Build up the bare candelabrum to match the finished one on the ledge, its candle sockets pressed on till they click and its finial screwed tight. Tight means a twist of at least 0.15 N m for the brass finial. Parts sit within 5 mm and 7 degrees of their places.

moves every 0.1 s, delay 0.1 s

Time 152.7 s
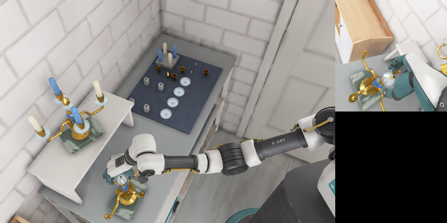C554 R452761359500600500402500483052t515513624i524581625m506580625r490540565l479539559e553732364

R504458501500499500500
R508452506500497499500
R515464512500492499500
R523491520500486498500
R529517523500482498500
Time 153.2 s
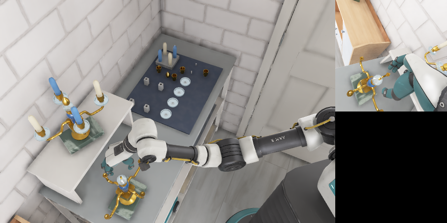C554 R455742361500600500403500477052t515513624i524581625m506580625r490540566l479539560e550727366

R530532523501481498500
R531539518501482499500
R531539514501482499500
R529534511500484499500
R524526508500487499500
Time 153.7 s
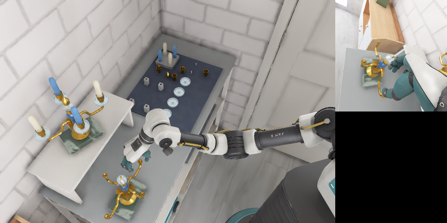C554 R470758372502600503415503447052t515513624i524581625m506580625r490540566l479539560e560741384

R516516504500492500500
R508507501
hold
hold
hold
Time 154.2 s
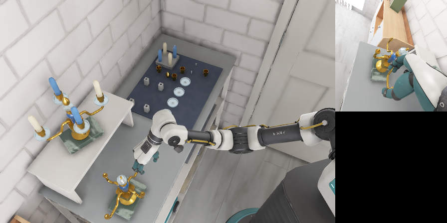C554 R477766375502600503423504437052t515513624i524581625m506580625r490540566l479539560e567746390

B501496498
B502490494
B503482489
B504475485
B505468480
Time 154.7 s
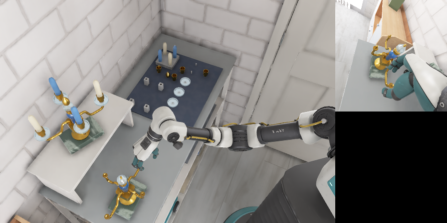C554 R476766381502600503421504438052t515513624i524581625m506580625r490540566l479539560e566746395

B505462477
B506456473
B507452471
B508447467
B508444466
